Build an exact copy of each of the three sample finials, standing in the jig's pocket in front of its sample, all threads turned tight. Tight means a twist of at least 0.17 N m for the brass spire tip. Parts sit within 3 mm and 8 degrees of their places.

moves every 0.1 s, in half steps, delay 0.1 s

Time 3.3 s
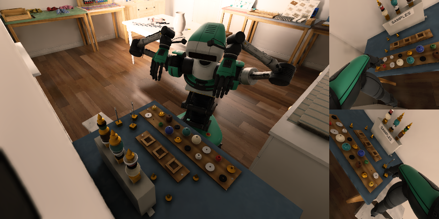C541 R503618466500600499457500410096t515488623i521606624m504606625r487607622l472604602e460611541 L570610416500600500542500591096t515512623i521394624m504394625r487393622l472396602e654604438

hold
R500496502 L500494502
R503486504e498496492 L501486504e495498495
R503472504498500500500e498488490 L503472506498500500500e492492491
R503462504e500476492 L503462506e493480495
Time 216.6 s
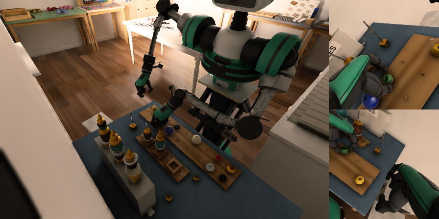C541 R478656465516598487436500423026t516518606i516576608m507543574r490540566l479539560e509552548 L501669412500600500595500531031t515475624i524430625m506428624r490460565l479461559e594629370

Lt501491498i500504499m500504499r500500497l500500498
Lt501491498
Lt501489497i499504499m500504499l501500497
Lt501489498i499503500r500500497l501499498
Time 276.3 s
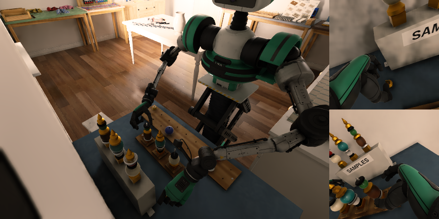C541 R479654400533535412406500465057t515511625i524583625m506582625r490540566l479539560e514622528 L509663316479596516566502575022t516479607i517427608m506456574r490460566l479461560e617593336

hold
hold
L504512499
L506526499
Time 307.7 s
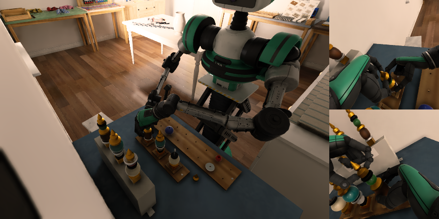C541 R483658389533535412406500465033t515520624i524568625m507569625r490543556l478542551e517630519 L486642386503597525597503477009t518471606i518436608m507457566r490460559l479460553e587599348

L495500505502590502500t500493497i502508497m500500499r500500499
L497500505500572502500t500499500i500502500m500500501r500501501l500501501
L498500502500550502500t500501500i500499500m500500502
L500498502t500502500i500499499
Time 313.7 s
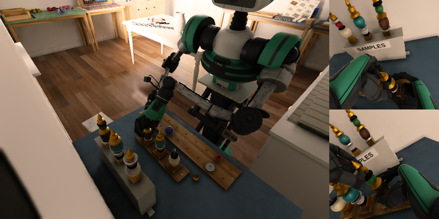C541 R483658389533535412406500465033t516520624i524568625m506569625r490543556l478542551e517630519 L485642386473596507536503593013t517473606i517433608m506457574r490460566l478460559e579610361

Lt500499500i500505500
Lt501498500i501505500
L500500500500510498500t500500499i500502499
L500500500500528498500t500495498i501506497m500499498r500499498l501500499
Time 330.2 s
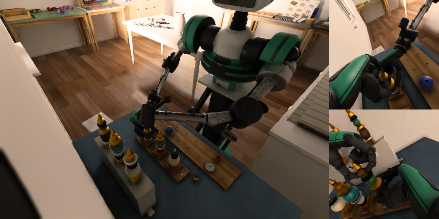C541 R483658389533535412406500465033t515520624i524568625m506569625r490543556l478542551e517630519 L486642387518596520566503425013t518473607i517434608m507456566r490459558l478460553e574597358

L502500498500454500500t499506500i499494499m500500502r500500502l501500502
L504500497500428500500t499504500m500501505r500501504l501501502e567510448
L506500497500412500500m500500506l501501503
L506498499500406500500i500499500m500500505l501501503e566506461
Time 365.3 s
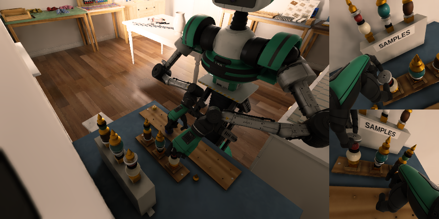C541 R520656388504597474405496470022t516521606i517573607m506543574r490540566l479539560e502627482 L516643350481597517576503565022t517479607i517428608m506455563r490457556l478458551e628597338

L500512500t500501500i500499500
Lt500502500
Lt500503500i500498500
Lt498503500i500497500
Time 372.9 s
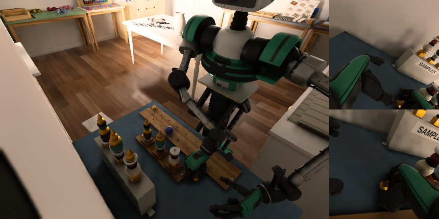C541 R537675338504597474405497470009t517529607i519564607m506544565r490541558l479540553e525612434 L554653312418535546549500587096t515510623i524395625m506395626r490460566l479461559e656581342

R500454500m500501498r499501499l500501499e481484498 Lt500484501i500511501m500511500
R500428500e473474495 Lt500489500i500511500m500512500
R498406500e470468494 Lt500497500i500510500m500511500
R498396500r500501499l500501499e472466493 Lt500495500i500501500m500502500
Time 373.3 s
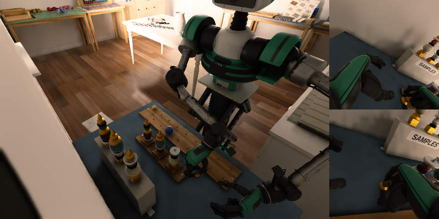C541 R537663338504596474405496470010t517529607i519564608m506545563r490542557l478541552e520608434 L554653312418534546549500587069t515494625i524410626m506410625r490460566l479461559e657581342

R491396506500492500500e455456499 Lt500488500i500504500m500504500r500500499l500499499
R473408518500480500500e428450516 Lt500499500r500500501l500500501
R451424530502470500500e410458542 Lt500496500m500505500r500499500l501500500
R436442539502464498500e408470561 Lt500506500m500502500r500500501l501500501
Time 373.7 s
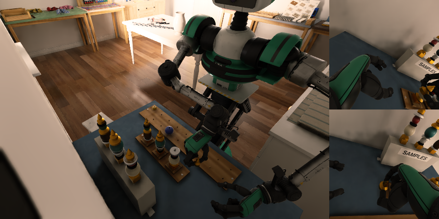C541 R533644341507596475409496460010t517529607i519564608m506545563r490543556l478542551e507600437 L554653312418534547549500587060t515489625i524414626m506414626r490460566l479461559e657581342

R429456544502460498500e411478576
R428466547500460500500e421486585
R430474546500462500500e435496586
R435484543500468500500
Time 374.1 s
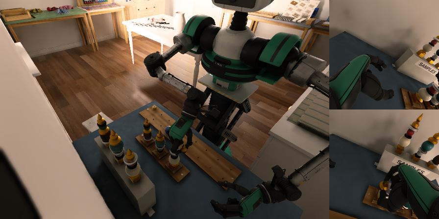C541 R519636350514597478423496437010t517529607i519564608m506545563r490543556l478542551e492597453 L553652312418534546549500587063t515492625i524414626m506415626r490460566l479461559e657581342

R446494535500476500500
R462502526500484500500
R478506514500490498500
R489508508
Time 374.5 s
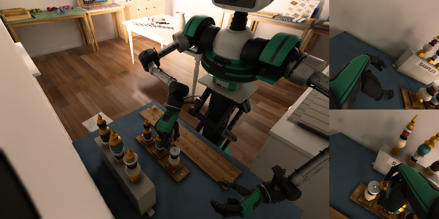C541 R510636356517597480432497427010t517529607i519564608m506545563r490543556l478542551e486596463 L553653313418535546549500587063t515492625i524414626m506415626r490460566l479461559e657581342

R496506503
hold
R500500500
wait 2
R507502493
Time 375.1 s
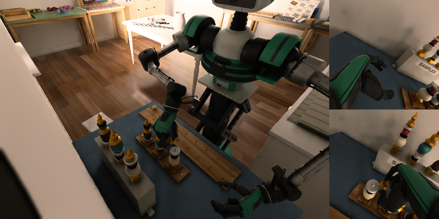C541 R510637356517596480432497427010t517529607i519564608m506545563r490543556l478542551e486597464 L553653312418535546549500587063t515492625i524414626m506415626r490460566l479461559e657581342

R513504485
R519504480
R519504480t503513494
R515504485
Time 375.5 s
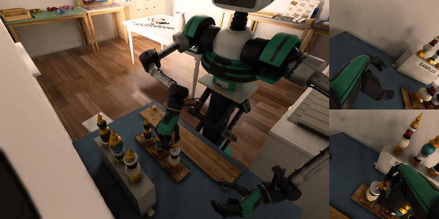C541 R513638352517596480432497427010t517529607i519564608m506545563r490543556l478542551e488598460 L554653312418535546549500587063t515492625i524414626m506415626r490460566l479461559e657581342

R511504492
R504506497
R500508500
R500508502
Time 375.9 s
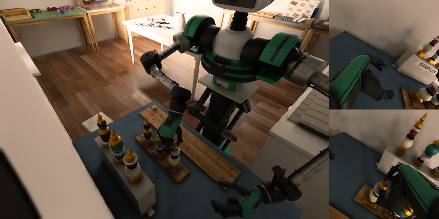C541 R514640351517596480432497427010t519529607i519564608m506545563r490543556l478542551e489598458 L553653312418535546549500587063t515492625i524414626m506415626r490460566l479461559e657581342

R500506502
R500504500
hold
R500500500
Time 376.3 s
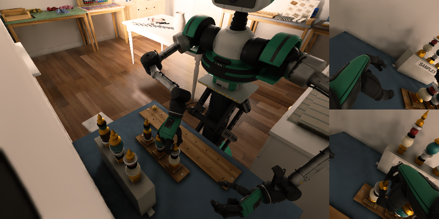C541 R514641351517596480432497427010t519529607i519564608m506545563r490543556l478542551e489599458 L554653312418535546549500587063t515492625i524414626m506415626r490460566l479461559e657581342

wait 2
R500502500
R500504500
R500504500
R500502500
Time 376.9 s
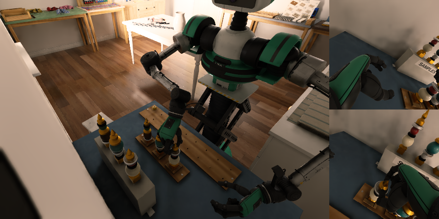C541 R514641351517596480432497427010t519529607i519564608m506545563r490543556l478542551e489599459 L554653312418535546549500587063t515492625i524414626m506415626r490460566l479461559e657581342

hold
hold
R500500500500514500500e504496491
R502502500500534500500
R504502499500566502500
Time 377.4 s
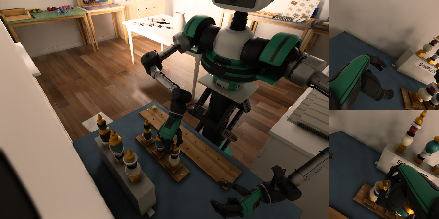C541 R514641351515596478425497434010t519529607i519564608m506545563r490543556l478542551e490599457 L553652313418535546549500587063t515492625i524414626m506415626r490460566l479461559e656581342

R506502499500588502500t500510496i501489495e552516433
R506502499500580502500t500503499i500496498
R504500499502556502500t500499500i500501500
R500500500502530500500t501498500
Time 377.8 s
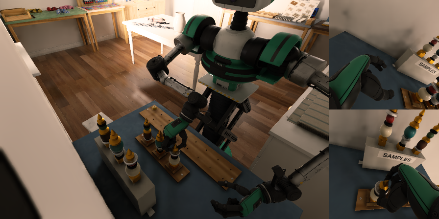C541 R515641351503596474402497478010t518529606i518564608m506545563r490543556l478542551e499602446 L554653312418534546549500587063t515492625i524414626m506415626r490460566l479461559e656581342

R498498500t500497500i500502500
Rt500497501i500502500
Rt499494501i499506500m500500502r500499501l500499501
Rt499494501m500499506r500497503l500500503
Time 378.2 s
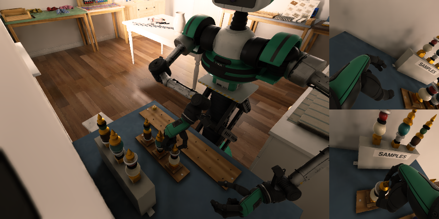C541 R514641351502597474401497483016t518525607i518567608m506545563r490542556l478542551e501602444 L553652313418535546549500587063t515492625i524414626m506415626r490460566l479461559e657581342

Rt499495499i499504500m500498507r500498506l500499504
Rt499500499m500499507l501497504
Rm500500505r500500503l501498505
Rm500501504r500500502
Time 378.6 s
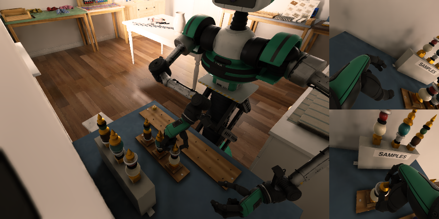C541 R514641351502597474401497483021t517521607i517571608m506543572r490540562l478539556e501602444 L554653312418535546549500587063t515492625i524414626m506415626r490460566l479461559e657581342

R500498500500490500500r500500502 L497500507
R500498500500474500500r500500502l500500502 L491500514
R498500500500444500500r500500502e458490545 L477500529
R498500500500408500500r500500502 L460498546
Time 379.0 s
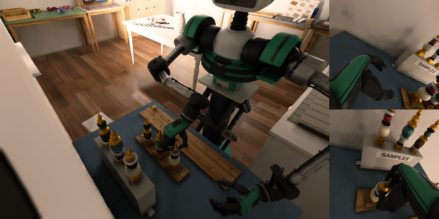C541 R515641351506597475406497465020t517522606i517571608m506544574r490540564l478539559e497601448 L552653315418534546549500587063t515492625i524414626m506415626r490460566l479461559e656582342

R494498501498386500500e436476580 L451500561
R496498501498384498500r500500501 L446498566
R496498501500390498500e462460544 L447500565
R498496498498402498500 L450498559
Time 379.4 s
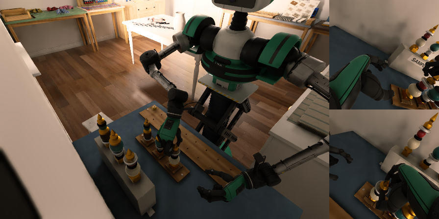C541 R515642352522597488457498410020t517522606i517571608m506544574r490540566l478539560e487596461 L541653327419535546550500587063t515492625i524414626m506415626r490460566l479461559e654584341

R495494497498410498500 L457500553
R497496496497414496500 L461500548
R499494494498412498500 L464500544e476512492
R499498494498410498500 L469498539
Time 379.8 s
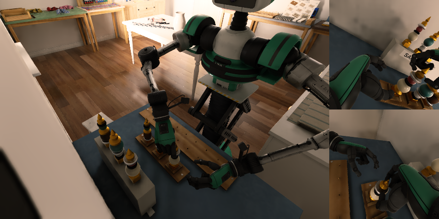C541 R514641352525597502517498401020t517522606i517571608m506544574r490540566l478539560e487593458 L533653337419535547550500587063t515492625i524414626m506415626r490460566l479461559e650588340

R503498495500414498500 L474498532
R504498497500430498500e544488432 L478500525
R504496499498452498500 L485500517
R500498500498476500500 L494500509
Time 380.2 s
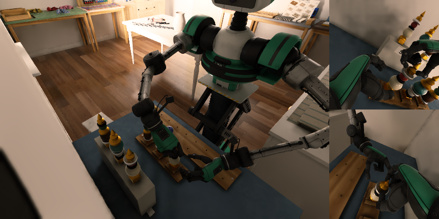C541 R515641351523596514561497421020t517522606i517571608m506544574r490540566l478539560e495592445 L528653342419534547550500587063t515492625i524414626m506415626r490460566l479461559e646589339

hold
L498498502
hold
hold
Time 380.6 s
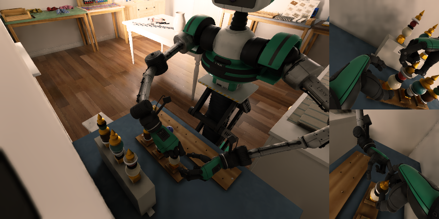C541 R515641351522596514564496423020t517522606i517571608m506544574r490540566l478539560e496592444 L528653343418535546550500587063t515492625i524414626m506415626r490460566l479461559e646589339

R502502498t500502500i500498500 L487504509
R506502497t500505500i500495500 L473510518
Ri500495500 L462514524
Ri500495500 L460516524t500499500i500501500m500503500
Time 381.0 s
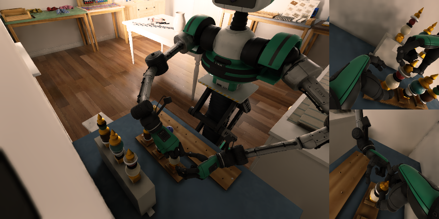C541 R515641351522597514564497423015t517526607i517567608m506544574r490540566l478539560e497592443 L523654346418534547550500587063t515492625i524414626m506415626r490460566l479461559e642592338

R500500500i501495500 L465514521t500496500i500504500
R500500500500504500500t501502500i501495500 L476510515m500505500
R500500502500518500500t500497500i500497500 L489504508i500504500m500505500
R500500502500536500500t501504498i501495497m500500499r500500499l501500499 Lt500497500i500504500m500505500
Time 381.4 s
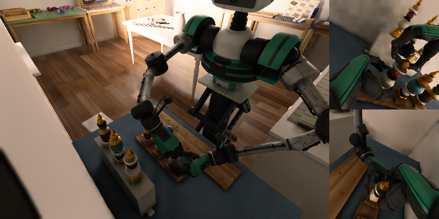C541 R515641351523597513560497420012t517526607i518563608m506544574r490540566l478539560e496593445 L518656349418534547550500587055t515489625i524418626m506419626r490460566l479461559e637595338

R499500504500560500500t501511495i502490494m500500497r500500497l501500497e455500562 Lt500496500i500504500m500506500
R499500506500578500500t502517493i503487492 Li500505500m500505500
R500500508500586500500m500500497r500500497 Lt500496500i500505500m500506500
R503500506500586498500t502516493i503484492m500500497r500500497l501500497e477510549 Lt500496500i500506500m500506500
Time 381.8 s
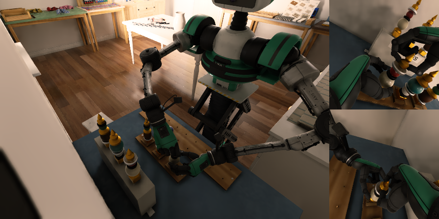C541 R515641351525597501516497401010t517528606i519563607m506544571r490540563l479539557e487591457 L518656349418535547550500587045t515485625i524423626m506426626r490460566l479461559e637595338

R503500504502584498500i502484492m500500497e498540533 Lt500496500i500506500m500506500
R503502504502588500500i500483491m500500497r500500497 Lt500500499i500506500m500500499
R502502502500598502500m500500497r500501497l500500498 Li500507499
R502502500500606502500 Lt500493499i500504499m500505498
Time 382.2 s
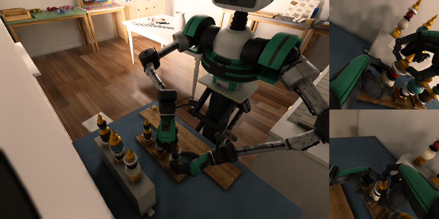C541 R515641352522597487456498410008t516530606i530562609m506544567r490540559l479539554e487597461 L518656349418535546550500587043t515486624i524429626m506427625r490460566l479461559e637595338

R502502500500616500500t504515493i491484489m500500497r500501498l500501498 Lt501480497i499508498m500511497r500500497l500500498
R502502498500618502500t504511496i490487492 Lt502470494i498513497m500515496
R502500500501596504500t502503498i495494497m500500501r500499500l501500500 Lt502468492i498516496m500516495r500500497l501500497
R500502500501564504500t500499499i506498500l500499501 L500498500500500502500m499517495r500500497l501500497
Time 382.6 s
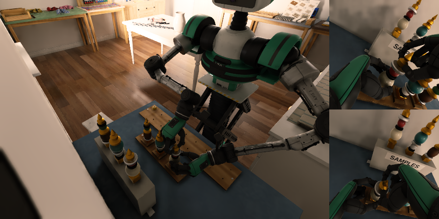C541 R515641351507596474407497463009t516530607i521564609m506544565r491541558l479540552e497603450 L518657349418534547550500587039t516483624i524429626m507429625r490460564l479461557e637595338

R498500500502532502500t499498499i510499500r500500501 Lm499517494r500500497
R496498501t499497500i506500499 Lr500500497l500500498
R496498503502486500500t499497500i502502499e487490507 Lr500500497l500500498
R498500500500462500500t500494500i498507500m500500502r500500502l501500502
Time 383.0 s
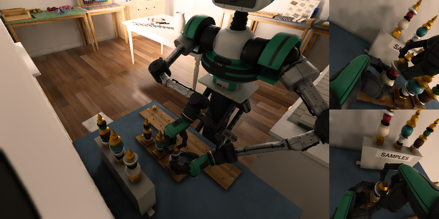C541 R515641351504596474404497473012t515527607i531564608m506544566r491540559l479539553e499603447 L518656349418534547550500587039t515483625i524429626m506429625r491460560l479461554e637595338

R498500500500426500500t501492501i492509500m500500505r500500504l500500503 Lr500499497l500499498
R498500500500398500500t502495500i490507500m500500506e444480570
R498498500500386500500t502500499i491503499m500500505r499500504
R498498498500388498500t501502499l500500502 L500500500r499499499l500499499
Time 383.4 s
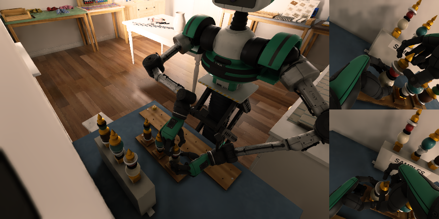C541 R515641351518597482437497423022t516521607i522572608m506544572r490540563l478539556e490600459 L518656349418534547550500587039t515483625i524430626m506429625r491459558l479460552e637595338

R499498496500396498500i496499500
R497496494498404498500i497499500m500500501r500500502
R497496494498408498500l501500502 Lr500499499l500499499
R499496494498410498500
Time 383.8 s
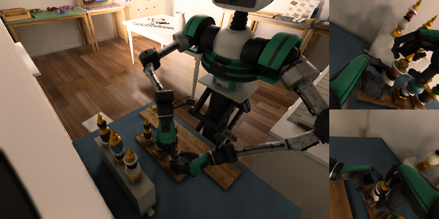C541 R515641351525597498500498400020t517522606i517571608m506544574r490540565l478539558e487596460 L518656349418534547550500587039t515483625i524430626m506429625r490459557l478459552e636595338

R501498496498408498500
R503500495498412498500t500504500i500496499
R504500497498428498500t500505500i500495500
R504500497500450498500i500495500
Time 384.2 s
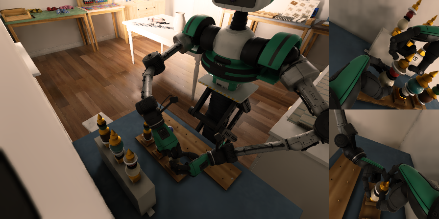C541 R515641351523597512555497417016t517525606i517568608m506544574r490540566l479539559e495596447 L518657349418534547550500587039t515483625i524430626m506429625r490458556l478458551e636595338

R500500500500476500500t501503500i501495500
Ri501495500
Rt500497500i501495500
R498500500500506500500t500501499i500497498
